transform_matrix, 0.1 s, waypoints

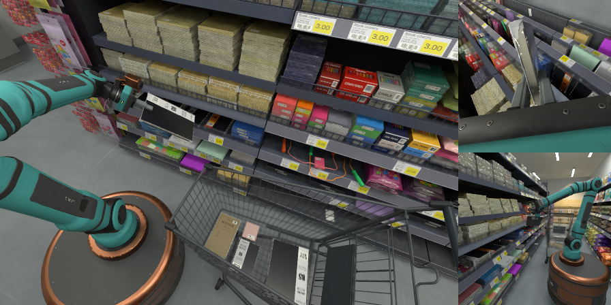R 470 61 894, 46 -67 -57, -26 52 -82, 14. Base. Camera -10 -597 1497, 57 29 -76, 50 -87 4
matrix: -0.846 -0.262 0.465 0.470 -0.530 0.516 -0.673 0.061 -0.063 -0.816 -0.575 0.894; gripper: 0.014
base: 0.000 0.000 0.000

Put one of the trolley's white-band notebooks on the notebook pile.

matrix: -0.672 -0.312 0.671 0.482 -0.738 0.353 -0.575 0.167 -0.057 -0.882 -0.468 0.835; gripper: 0.000
